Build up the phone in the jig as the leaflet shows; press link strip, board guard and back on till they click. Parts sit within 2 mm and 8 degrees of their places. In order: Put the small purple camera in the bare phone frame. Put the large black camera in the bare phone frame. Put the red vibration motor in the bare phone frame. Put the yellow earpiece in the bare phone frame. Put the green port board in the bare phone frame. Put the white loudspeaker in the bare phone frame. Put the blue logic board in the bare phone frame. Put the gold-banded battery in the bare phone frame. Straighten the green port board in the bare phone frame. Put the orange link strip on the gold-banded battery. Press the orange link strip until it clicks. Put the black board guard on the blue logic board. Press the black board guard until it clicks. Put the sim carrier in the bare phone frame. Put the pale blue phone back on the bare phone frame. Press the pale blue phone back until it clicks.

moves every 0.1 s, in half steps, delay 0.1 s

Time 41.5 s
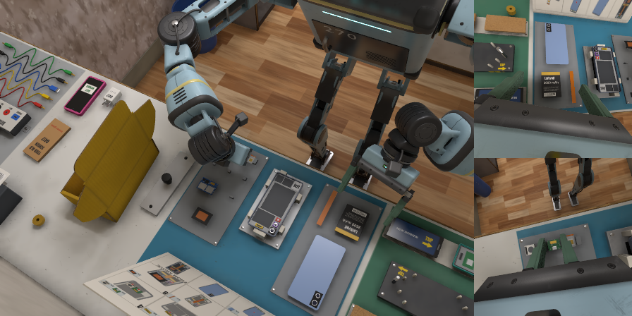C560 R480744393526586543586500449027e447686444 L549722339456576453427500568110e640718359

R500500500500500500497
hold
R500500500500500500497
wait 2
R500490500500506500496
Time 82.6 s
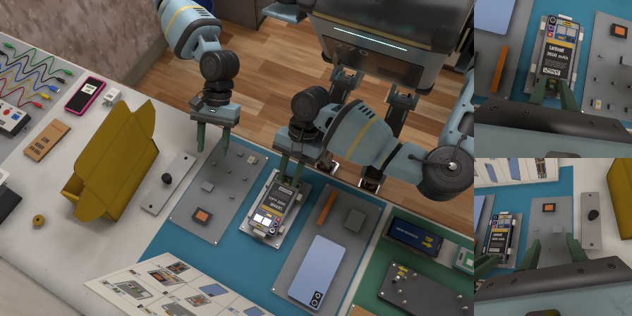C560 R463723379481577439404500530050e436664478 L508738364473584453413500550027e586696344

hold
L497488492
L492478479497498501500
L485480456495494502500
L479488435491492505500
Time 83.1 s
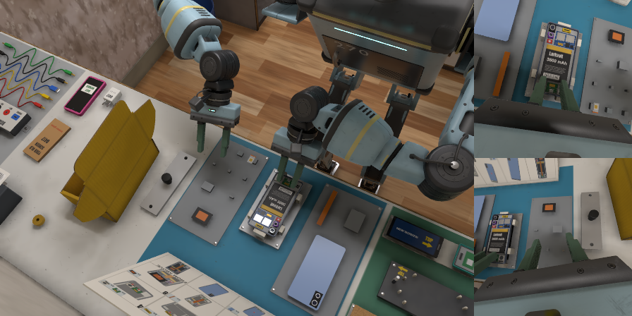C560 R463723379481577439404500530050e436664478 L507735361473583452413500549027e586694344

L476496423490492507500
L475500420490492507500
L477502426491492505500
L480502438492494503500
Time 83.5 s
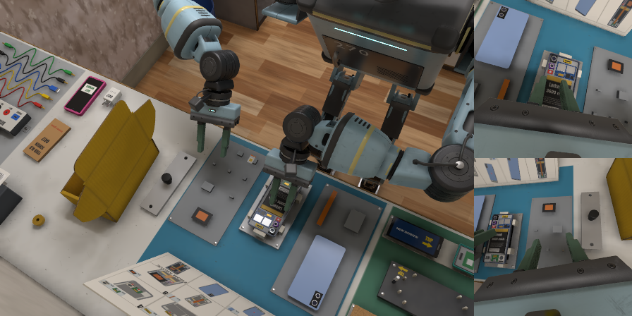C560 R463723379481577439404500530050e436664478 L502734344473579445410500543027e587693343

L486500454492496503500
L491500472
L496500485
hold
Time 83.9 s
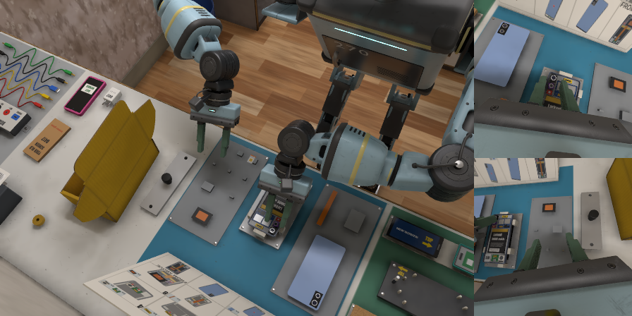C560 R463723379481577439404500530050e436664478 L499734336473576441409500541027e587693343

hold
hold
L509502495
L516504490
L518506489
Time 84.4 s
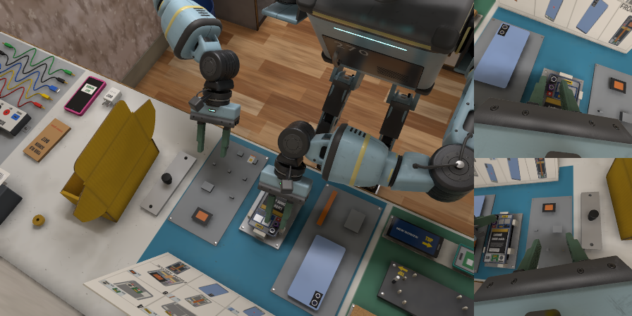C560 R463723379481577439404500530050e436664478 L500734335473576441409500541027e588693342

L515508491
L509508495
L503506499
hold
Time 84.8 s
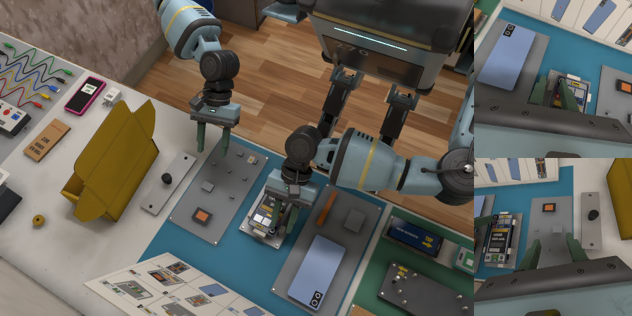C560 R463723379481577439404500530050e436664478 L503736333473576441409500541027e591693341

hold
hold
L500502500
L500504500
L502504501
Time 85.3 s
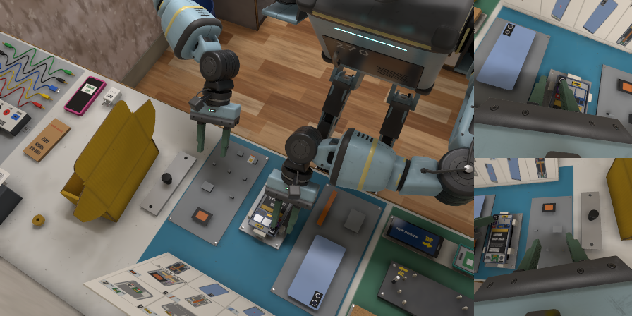C560 R463723379481577439404500530050e436664478 L503736333473576441409500541027e591694341

L502504501
L500504500
hold
hold
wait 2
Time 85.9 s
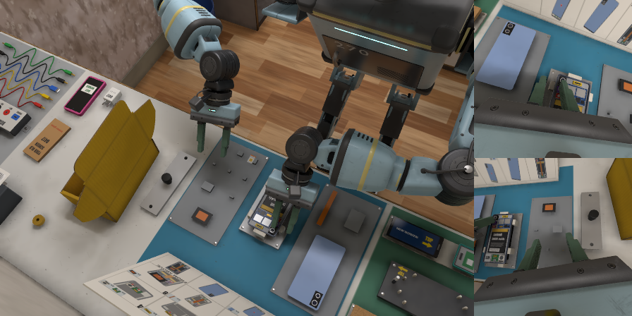C560 R463723379481577439404500530050e436664478 L503737333473576441409500541027e591694341

L498504499
hold
L498504499
L496504498
